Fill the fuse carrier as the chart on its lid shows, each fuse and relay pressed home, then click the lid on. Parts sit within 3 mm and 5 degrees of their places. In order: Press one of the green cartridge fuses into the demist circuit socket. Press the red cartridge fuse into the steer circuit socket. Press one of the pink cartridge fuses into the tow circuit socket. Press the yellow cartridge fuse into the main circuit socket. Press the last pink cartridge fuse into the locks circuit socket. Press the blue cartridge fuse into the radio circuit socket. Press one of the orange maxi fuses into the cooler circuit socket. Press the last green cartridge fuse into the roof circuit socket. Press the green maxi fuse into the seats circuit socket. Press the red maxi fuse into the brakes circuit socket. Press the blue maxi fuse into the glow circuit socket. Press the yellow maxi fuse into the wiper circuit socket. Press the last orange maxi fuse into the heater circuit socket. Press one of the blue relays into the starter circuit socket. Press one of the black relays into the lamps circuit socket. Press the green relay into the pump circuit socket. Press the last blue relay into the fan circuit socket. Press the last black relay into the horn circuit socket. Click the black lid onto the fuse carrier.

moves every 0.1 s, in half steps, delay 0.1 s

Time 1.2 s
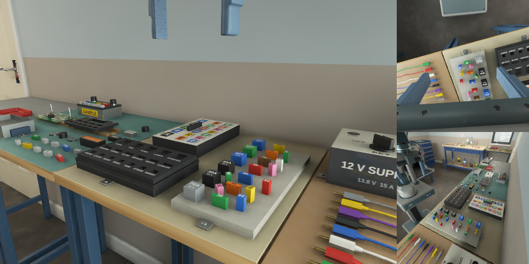C517 R498497338500600501428500570110e431433281

hold
B505500504
B517500513
B534501527
R503502505 B549502539
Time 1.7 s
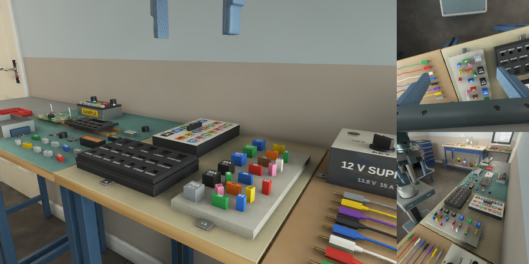C517 R500496344500600501426500568110e434433286

B556502544
B556502542
B549502537
B536501528
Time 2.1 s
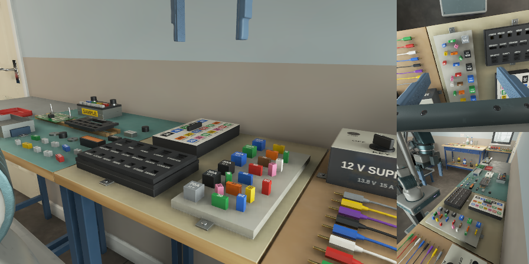C517 R505497370500600501419500558110e447433304

B518500513
hold
R499498494
hold
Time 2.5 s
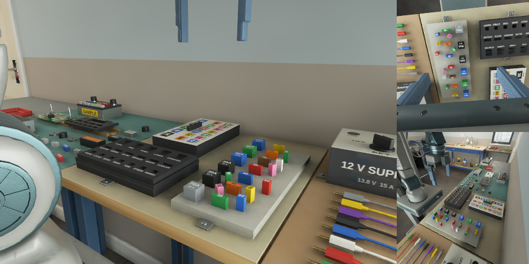C517 R505496375500600501417500556110e449433308

hold
hold
hold
hold
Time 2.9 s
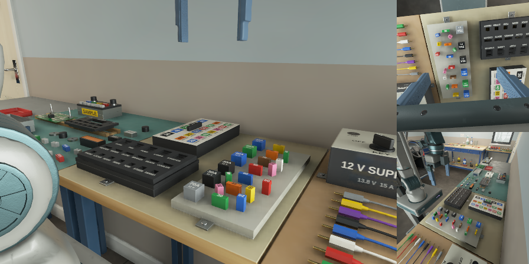C517 R505497375500600501417500556110e449433308

R522522513500482500500
R543544526500464500500
R565564538500448500500
R571572542500438500500
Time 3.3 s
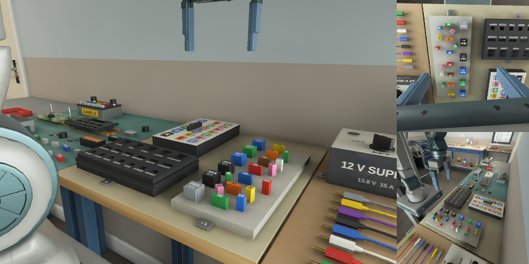C517 R513504379500600501408500538110e456434313

R572576543500432500500
R575576544502432499460
R572576543502432499460
R571576542502432499460
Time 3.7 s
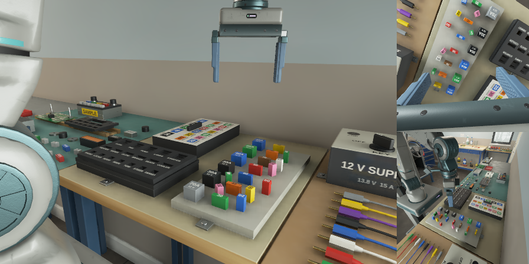C517 R527519388500600501400500492077e470437325

R571580542501432497460
R572580543502432499460
R569580543502432499484
R567580539502432499500
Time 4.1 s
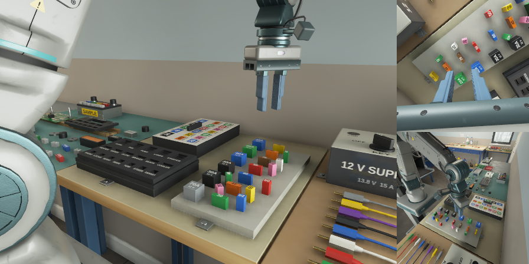C517 R542535396500600501415500447022e486445335

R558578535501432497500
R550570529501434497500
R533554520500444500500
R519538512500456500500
